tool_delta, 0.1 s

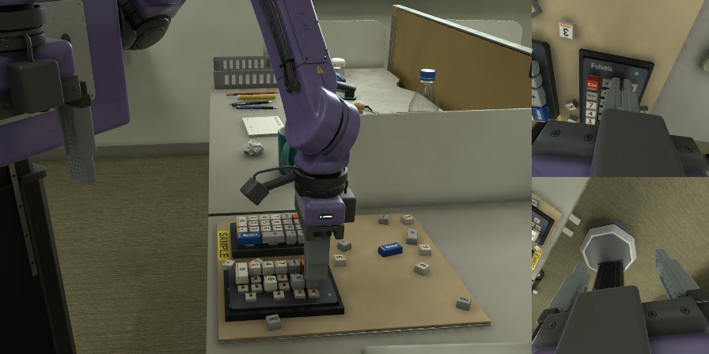R -205 195 421, 0 100 0, -57 0 -82, 94. L 67 413 619, 0 100 0, 10 0 -100, 4. Base. Camera 466, 0 40 91, 100 1 0

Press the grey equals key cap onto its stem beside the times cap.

R501500500 L500500509500500500503 B500500500
